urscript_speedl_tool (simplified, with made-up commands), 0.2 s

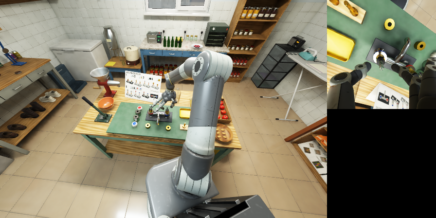R 34 700 632, -7 100 -3, -94 -8 -32, 55, tips 0 -41 176, 30 121 160, 0 38 178, -30 125 157. Base. Head -19 49. Camera 896, 0 75 66, 100 0 0

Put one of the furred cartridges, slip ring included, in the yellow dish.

speedl(in_tool([-0.001, 0.001, 0.006, 0.00, 0.00, 0.00]), a=5)
rq_move(162)
set_thumb([0.000, 0.000, 0.000])
set_index([0.000, 0.000, 0.000])
set_middle([0.000, 0.000, 0.000])
set_ring([0.000, 0.000, 0.000])
set_base([0.000, 0.000, 0.00])
set_head([0.00, 0.00])
